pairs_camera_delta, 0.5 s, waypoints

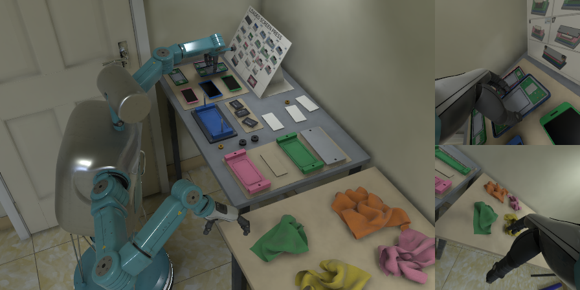R 25 259 1376, 2 73 68, 100 -6 3, 96, tips 15 -12 123, 21 106 124, 4 106 125. L -28 -396 2295, 2 73 68, 39 62 -68, 56, tips 15 -12 124, 21 -81 125, 5 -84 125. Base. Camera 1318, -2 -73 -68

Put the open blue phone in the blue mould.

R: position x=+0 y=+0 z=+0 | L: position x=+0 y=+0 z=+0 grip=-15 thumb thumb_x=+1 thumb_y=-11 thumb_z=-1 index index_x=+0 index_y=+6 index_z=-1 middle middle_x=+0 middle_y=+4 middle_z=-1 | base forward=+37 left=-74 turn_left=+5.3
